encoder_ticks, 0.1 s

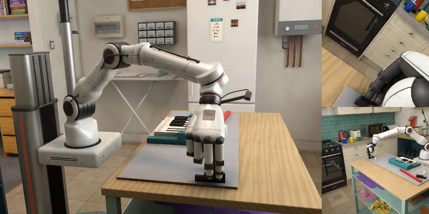R joints 23 43 62 -59 77 59, 705 -399 44, 0 0 -100, -1 -100 0, 9, tips 21 49 177, 34 79 179, 9 80 178, -14 57 94, -30 55 84. Torso joints 409. Base. Camera 766 -1240 434, -24 94 -22, 97 24 -3
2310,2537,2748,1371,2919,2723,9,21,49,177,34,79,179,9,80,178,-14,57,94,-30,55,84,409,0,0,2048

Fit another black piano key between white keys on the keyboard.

2310,2537,2748,1371,2919,2723,0,22,61,173,33,74,177,9,78,176,-14,57,90,-29,55,80,409,0,0,2048
